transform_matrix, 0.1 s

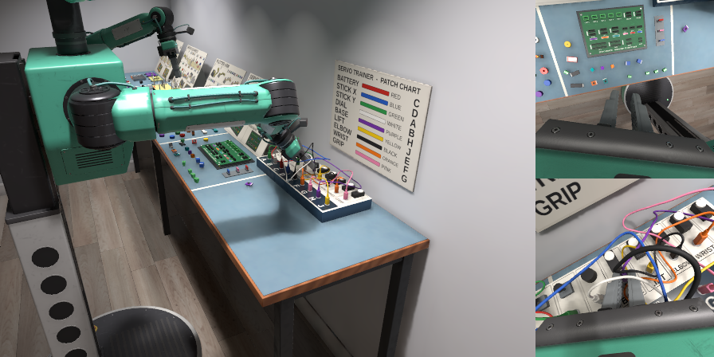R 741 -59 82, 65 -26 -71, -38 -93 -1, 10. L 410 396 344, 13 -21 -97, -33 -93 16, 19. Base. Camera 27 -1152 669, 40 80 -44, 90 -44 0
right matrix: 0.656 -0.375 0.655 0.741 -0.271 -0.927 -0.260 -0.059 0.705 -0.007 -0.710 0.082; gripper: 0.010
left matrix: 0.935 -0.328 0.134 0.410 -0.297 -0.932 -0.209 0.396 0.194 0.156 -0.969 0.344; gripper: 0.019
base: 0.000 0.000 0.000

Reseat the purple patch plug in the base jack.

right matrix: 0.656 -0.375 0.655 0.731 -0.270 -0.927 -0.260 -0.064 0.705 -0.007 -0.709 0.082; gripper: 0.000
left matrix: 0.935 -0.328 0.134 0.410 -0.297 -0.932 -0.209 0.396 0.193 0.156 -0.969 0.344
